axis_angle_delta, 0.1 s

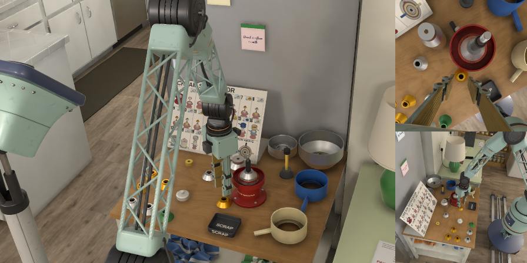R 614 -249 827, -1 1 -100, -92 -38 0, 46. Base. Camera -825 -172 1992, 84 0 -54, -6 -100 -8

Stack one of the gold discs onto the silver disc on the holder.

position: 0.0 0.0 -2.0; rotation: -0.02 -0.86 0.50 0.5
base: 0.0 0.0 0.0
